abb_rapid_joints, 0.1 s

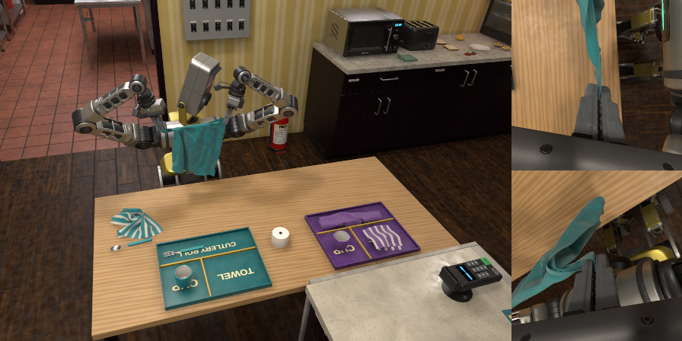R joints 146 50 -82 106 -30 103 101, 233 -145 345, 2 32 -95, -40 -87 -30, 2. L joints 136 47 -68 108 145 -104 157, 230 128 345, 6 -34 -94, -94 29 -16, 2. Torso joints 289. Base. Camera 1707 -229 1178, -77 26 -58, 29 95 4
T_ROB_R: MoveAbsJ [146.1,50.2,-82.3,106.2,-29.9,103.4,101.1], vmax, fine, tool0;
T_ROB_R: g_MoveTo 1.8;
T_ROB_L: MoveAbsJ [136.3,47.0,-68.2,107.6,145.3,-104.0,157.2], vmax, fine, tool0;
T_ROB_L: g_MoveTo 1.8;
Set_torso [289.1];
Set_base [0.0,0.0,0.0];

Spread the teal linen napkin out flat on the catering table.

T_ROB_R: MoveAbsJ [145.2,50.0,-80.8,106.4,-30.9,104.4,91.6], vmax, fine, tool0;
T_ROB_R: g_MoveTo 2.9;
T_ROB_L: MoveAbsJ [136.5,46.5,-68.4,107.5,144.9,-104.7,157.2], vmax, fine, tool0;
T_ROB_L: g_MoveTo 2.9;
Set_torso [289.9];
